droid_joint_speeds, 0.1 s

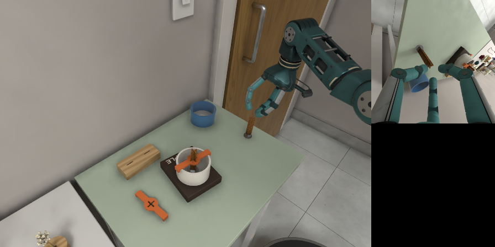R joints 42 16 89 -2 -100 -107, 420 -200 108, 31 51 -80, 30 75 59, 26, tips 0 -22 153, 19 11 153, -19 11 153. Torso joints 782. Camera 350 416 558, 34 -67 -66, -89 -46 1

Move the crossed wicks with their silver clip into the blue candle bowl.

[-0.03, -0.06, 0.12, -0.17, -0.25, 0.62, 0.82, 0.000, 0.000, 0.000, 0.000, 0.000, 0.000, 0.000, 0.000, 0.000, 0.000]
